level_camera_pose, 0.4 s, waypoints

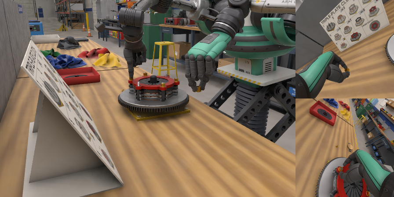R -61 212 904, 2 100 -1, 0 1 100, 11, tips 15 28 124, 15 66 126, 7 43 74, -10 41 66, -21 39 60. L 128 181 624, 0 100 1, 85 -1 53, 1, tips 16 -35 124, 16 -58 125, 7 -45 62, -11 -43 56, -22 -42 50. Base. Camera 342, 0 32 95, 100 1 0
R485553476502600499500501600011t500500500i500500500m500500500r500500500l500500500 L532545406500600501585499553001t500500500i500500500m500500500r500500500l500500500 B500500500

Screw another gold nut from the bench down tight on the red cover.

R483546483501600499456501590011r500500499l501500499 L532545406500600501585499553000t501486495i503514495
